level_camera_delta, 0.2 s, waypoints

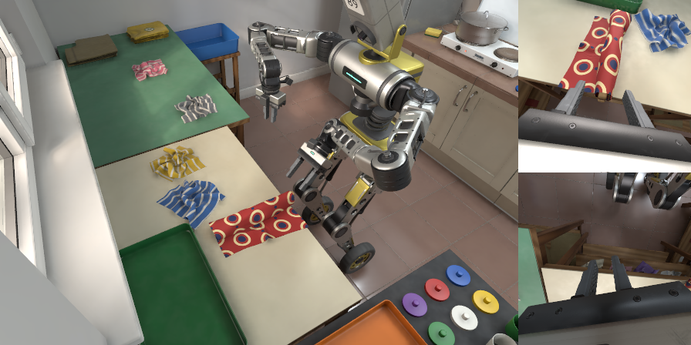R 46 787 1068, 0 100 0, 75 -1 -66, 24. L 127 814 753, -58 70 -42, -52 7 85, 64. Base. Camera 919, 0 72 70, 100 0 0

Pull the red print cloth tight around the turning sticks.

R500500500 L503505501486513501502 B500500500
